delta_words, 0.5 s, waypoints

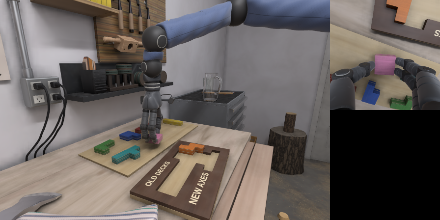R -49 268 675, 0 100 0, -29 0 -96, 50, tips 0 -37 176, 15 35 178, -15 35 178. Camera 329, 0 24 97, 100 2 0

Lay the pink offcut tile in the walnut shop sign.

R right 60 up 20 near 63 ccw 45 close 15t500515496i500487497m500487497
